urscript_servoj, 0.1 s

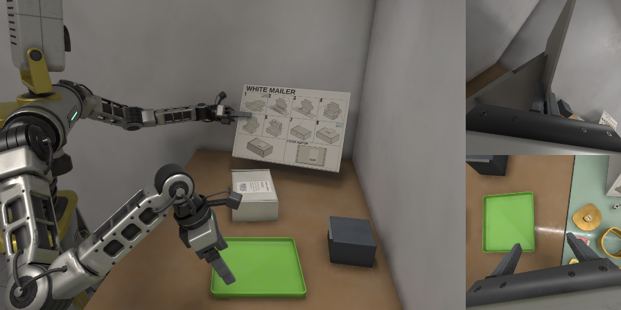R joints 13 51 10 113 51 -100 16, 440 -415 162, 43 -2 -90, -7 -100 0, 90. L joints 47 41 -32 59 137 -32 -56, 695 315 232, 85 -53 2, -47 -73 49, 3. Torso joints 467. Base. Camera 336 -946 641, 21 89 -41, 97 -23 -1
servoj([0.2334, 0.8888, 0.1679, 1.9760, 0.8959, -1.7511, 0.2712]) # right
rq_move(47) # right
servoj([0.8170, 0.7144, -0.5520, 1.0215, 2.3877, -0.5661, -0.9831]) # left
rq_move(248) # left
set_torso([0.467])
set_base([0.000, 0.000, 0.0000])

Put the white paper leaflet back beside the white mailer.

servoj([0.2310, 0.8887, 0.1687, 1.9769, 0.8950, -1.7497, 0.2714]) # right
servoj([0.8600, 0.7367, -0.5599, 1.0064, 2.4293, -0.7885, -0.9798]) # left
rq_move(254) # left
set_base([0.000, 0.000, -0.0001])
